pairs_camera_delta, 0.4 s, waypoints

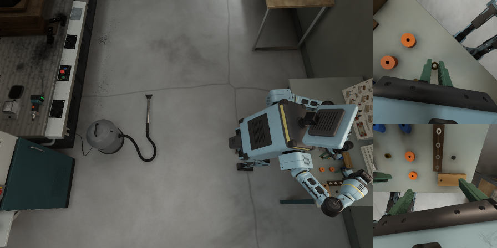R 1125 409 1554, 2 35 94, 27 90 -34, 110. L 1103 268 1730, -33 52 79, -52 -79 31, 16. Base. Camera 1793, -2 -35 -94

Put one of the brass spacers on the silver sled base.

R: position x=+1 y=-1 z=+0 | L: position x=+47 y=-62 z=-18 rotation rx=+0.0 ry=-0.1 rz=+0.1 grip=-16 | base forward=+1 left=+0 turn_left=+0.0
